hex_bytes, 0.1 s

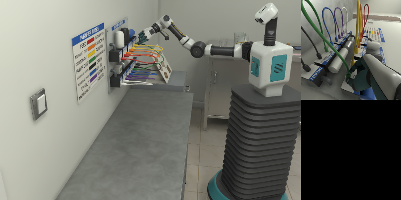R -81 477 2083, -81 57 14, -18 0 -98, 1, tips 15 36 123, 16 59 125, 6 45 63, -10 43 56, -22 42 51. Base. Camera 1668, 0 40 92, 100 0 0

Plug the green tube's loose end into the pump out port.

8108027F9800800800FFF800800800800800800800800800800800800800800800800800800
